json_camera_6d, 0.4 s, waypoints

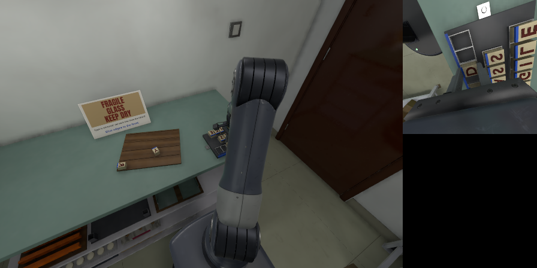R 148 52 816, 0 69 73, -45 -65 61, 34. Base. Head -26 47. Camera 1521, 0 -69 -73
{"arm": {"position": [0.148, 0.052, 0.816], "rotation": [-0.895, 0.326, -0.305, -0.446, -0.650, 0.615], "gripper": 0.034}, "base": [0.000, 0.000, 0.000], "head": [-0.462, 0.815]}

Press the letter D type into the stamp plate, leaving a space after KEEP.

{"arm": {"position": [0.148, 0.052, 0.816], "rotation": [-0.895, 0.328, -0.302, -0.446, -0.655, 0.609], "gripper": 0.046}, "base": [0.000, 0.000, 0.000], "head": [-0.459, 0.815]}
